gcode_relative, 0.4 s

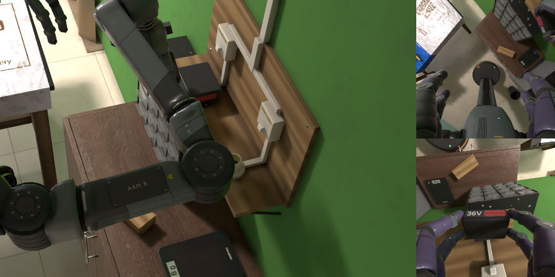R 647 -225 525, 24 -13 -96, 76 64 11, 87, tips 22 -53 176, 22 53 176, -22 53 176, -22 -53 176. L 452 28 725, 0 0 -100, 0 -100 0, 151, tips 22 88 176, 22 -88 176, -22 -88 176, -22 88 176. Camera -441 -709 1748, 60 18 -78, 40 -91 10

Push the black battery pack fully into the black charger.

T1 G91 G1 X32.8 Y-38.8 Z-6.0 A-6.8 B0.0 C4.2 S72.4
